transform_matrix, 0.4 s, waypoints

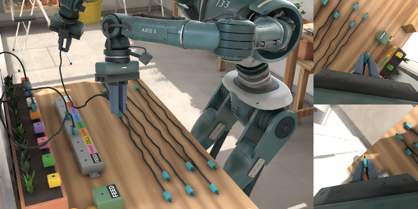R 549 -321 175, 13 -39 -91, -84 44 -31, 14. L 512 232 189, 11 27 -96, 89 40 22, 14. Base. Camera 767 1131 688, -33 -82 -46, -93 37 0
right matrix: -0.521 -0.843 0.133 0.549 -0.809 0.438 -0.392 -0.321 0.272 -0.312 -0.910 0.175; gripper: 0.014
left matrix: -0.438 0.892 0.111 0.512 0.877 0.397 0.272 0.232 0.198 0.217 -0.956 0.189; gripper: 0.014
base: 0.000 0.000 0.000

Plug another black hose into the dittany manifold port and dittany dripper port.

right matrix: -0.746 -0.594 0.301 0.610 -0.659 0.724 -0.205 -0.306 -0.096 -0.351 -0.931 0.237; gripper: 0.000
left matrix: -0.603 0.741 0.295 0.553 0.770 0.637 -0.024 0.123 -0.206 0.213 -0.955 0.238; gripper: 0.000
